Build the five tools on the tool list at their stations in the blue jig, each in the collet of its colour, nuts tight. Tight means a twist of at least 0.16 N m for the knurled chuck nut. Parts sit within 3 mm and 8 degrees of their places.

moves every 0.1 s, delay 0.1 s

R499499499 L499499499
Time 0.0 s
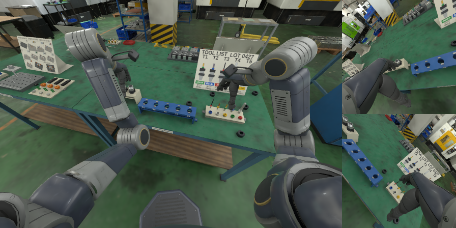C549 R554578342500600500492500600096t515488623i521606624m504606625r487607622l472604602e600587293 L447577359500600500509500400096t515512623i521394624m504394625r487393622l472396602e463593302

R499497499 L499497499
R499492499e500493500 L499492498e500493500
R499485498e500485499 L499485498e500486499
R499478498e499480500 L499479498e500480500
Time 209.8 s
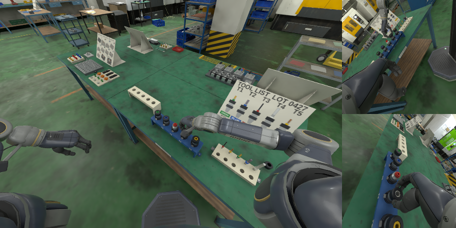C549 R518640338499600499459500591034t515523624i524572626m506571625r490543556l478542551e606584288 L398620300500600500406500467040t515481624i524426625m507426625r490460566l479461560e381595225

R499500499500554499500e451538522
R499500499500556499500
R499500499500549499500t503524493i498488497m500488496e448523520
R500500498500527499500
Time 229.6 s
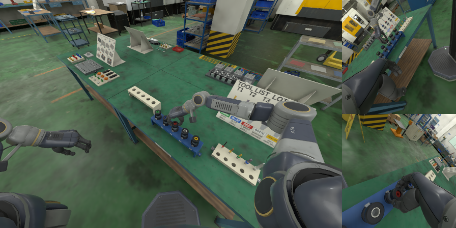C549 R504639351501600500403501524034t516523624i524572625m506572625r490543556l478542551e593568308 L398619301500600500406500467040t515481624i524426625m507426625r490460566l479461560e381595225

R501501499501525500500
R501500499500524500500e493481505
R501501499499523500500
R501501499500523500500
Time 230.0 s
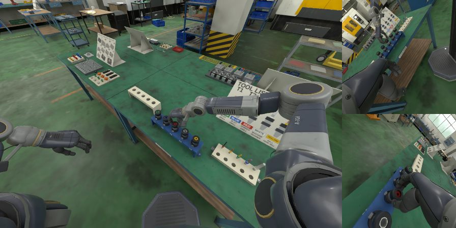C549 R505640351501600500419501558034t516523624i524571625m506572625r490543556l478542551e592555310 L398620301500600500406500467040t515481624i524426625m507426625r490460566l479461560e381595225

R501501499500525500500
R501501499500533500500t502525492i498488497e494527503
R501501500500543500500
R501501500500550500500e471531513
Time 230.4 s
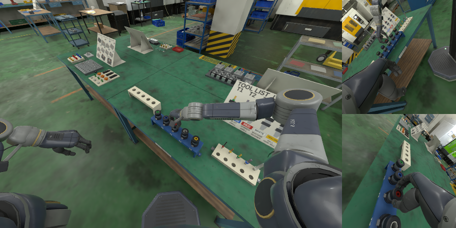C549 R504639351500600500449500586034t516523624i524572625m506572625r490543556l478542551e591562310 L398620301500600500406500467040t515481624i524426625m507426625r490460566l479461560e381595225

R501500500500554500500e458525517
R501500501500556499500t502527492i499487497
R501500501500556499500e448520514
R502500499500541499500
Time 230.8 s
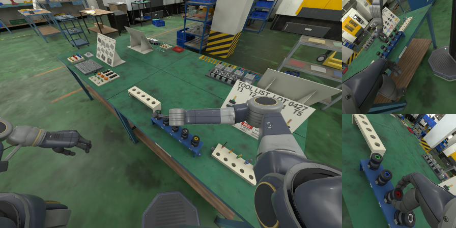C549 R504640351499600500526500597034t515523624i523571625m506572625r490543556l478542551e575575317 L398620301500600500406500467040t515481624i524426625m507426625r490460566l479461560e381595225

R502500499499518499500
R503500499499505499500t503526492i498489497
Rt503525493i498490498
Rt503524493m500489497
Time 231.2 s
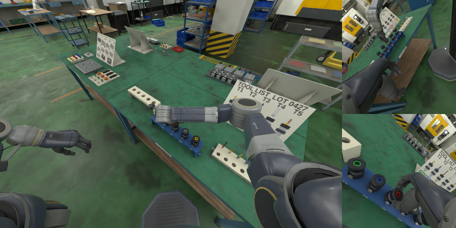C549 R504639351500600500559500580034t514523624i524570625m506572625r490543556l478542551e565577319 L398620300500600500406500467040t515481624i524426625m507426625r490460566l479461560e381595225

R502500499e500510497
Re501525491
Re500533487
Re498534485
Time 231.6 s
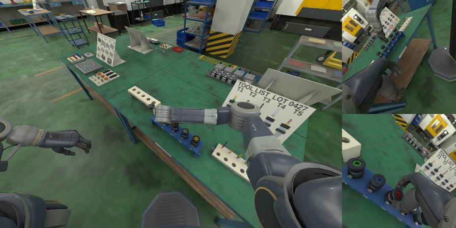C549 R504639351500600500559500580034t515523624i523571626m506572625r490543556l478542551e565583317 L398620300500600500406500467040t515481624i524426625m507426625r490460566l479461560e381595225

Re496533484
Re494531483
Re492529483
Re493523485
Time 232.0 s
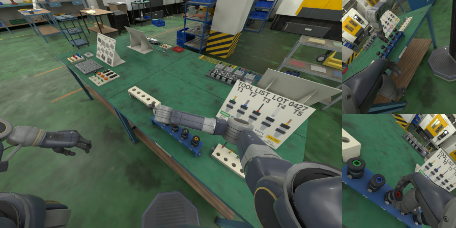C549 R504640351500600500559500580034t515523624i523571626m506572625r490543556l478542551e564598310 L398620300500600500406500467040t515481624i524426625m507426625r490460566l479461560e381595225

hold
hold
hold
R502501499500499501500t501512498i499495499m500494499
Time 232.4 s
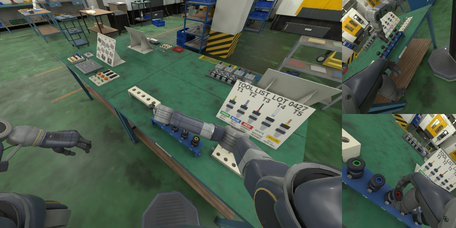C549 R504640351500600500559500580034t515523624i523571626m506572625r490543556l478542551e562603306 L398620300500600500406500467040t515481624i524426625m507426625r490460566l479461560e381595225

Rt500501500i500500501m500499500
R501501499500499500500t500499500i500502500m500502500
R501501499500495500500t500498500i500503500m500503500
R501501499500476500500t500497500i500504500m500504500
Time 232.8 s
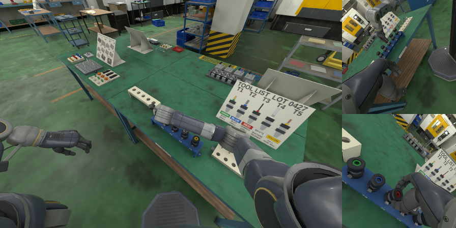C549 R504640351500600500558500582038t516520625i523572626m506573625r490543556l478542551e562604306 L398620301500600500406500467040t515481624i524426625m507426625r490460566l479461560e381595225

R502500498500457500500t499496500i500504500m500504500r500499502l500499501e542497489
R502499497500448501500m500502500r500496503l501497503
R502499497500445501500r500499505l500499504e550487484
R501499498500446501500t499500500r500499504l500499503
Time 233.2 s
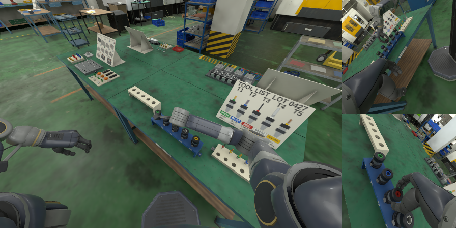C549 R505640351500600499497501600046t515516625i523577626m506577625r490541558l478540553e577602301 L398620300500600500406500467040t515481624i524426625m507426625r490460566l479461560e381595225

R501499498500448501500r500501505l500499506
R501499499500453501500t500501500r500499505e526473499
R501498499500458501500
R501498499500460501500r500500502
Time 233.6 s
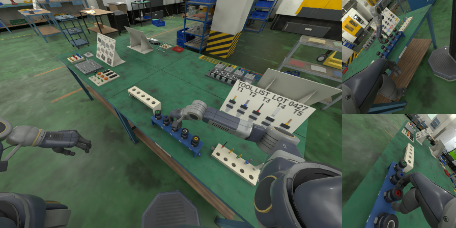C549 R505640351502600500429501571045t515517625i523577626m506577625r490541564l478539559e593593298 L398620301500600500406500467040t515481624i524426625m507426625r490460566l479461560e381595225

R501499500500460501500r500500501
R500498500499460501500r500500501
R500498499499459501500
R500499499500455501500
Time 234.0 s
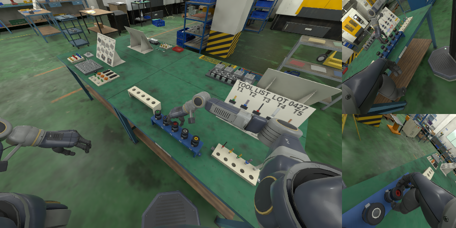C549 R505640351501600500401501517045t515517625i523577626m506577625r490540566l478539559e592587301 L398619300500600500406500467040t515481624i524426625m507426625r490460566l479461560e381595225

R500500500500451501500
R500499500500447500500e457486529
R500499500500445500500
R500499500500445500500e443480526
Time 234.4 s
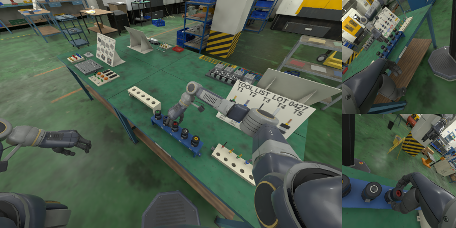C549 R505640351501600500418500443045t515517625i523577626m506577625r490540566l478539559e578584311 L398620300500600500406500467040t515481624i524426625m507426625r490460566l479461560e381595225

R500499499500445500500
R501499499501445500500
R501499498501448499500e447484507
R501499499501468499500
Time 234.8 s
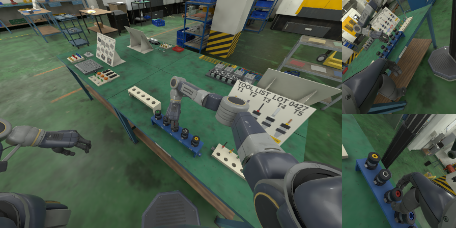C549 R504639351499600500487500401045t515517625i523577626m506577625r490540566l478539559e554577320 L398619300500600500406500467040t515481624i524426625m507426625r490460566l479461560e381595224

R502499500501489499500
hold
hold
hold
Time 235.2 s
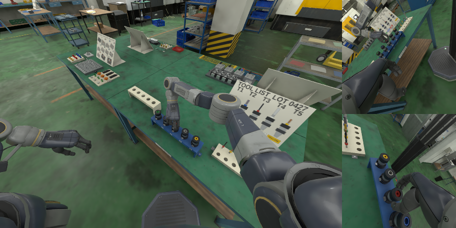C549 R505639351500600500506500400045t515517625i523577626m506577625r490540566l478539559e546574321 L398620300500600500406500467040t515481624i524426625m507426625r490460566l479461560e381595225

hold
Rt500505500i500494500m500495500
hold
Rt500505500i500494500m500495500
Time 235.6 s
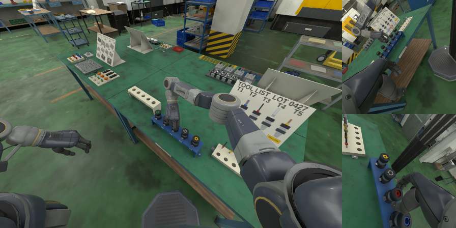C549 R505639351500600500506500400041t515519625i523575626m506575625r490540566l478539559e546574321 L398620300500600500406500467040t515481624i524426625m507426625r490460566l479461560e381595225

Rt500505500i500499500m500500499
Rt501508499i500494499m500496499
Rt502524493i499486496m499488496r500500498l501501498
Rt504537485i498477493m499480493r500500497
Rl501501497
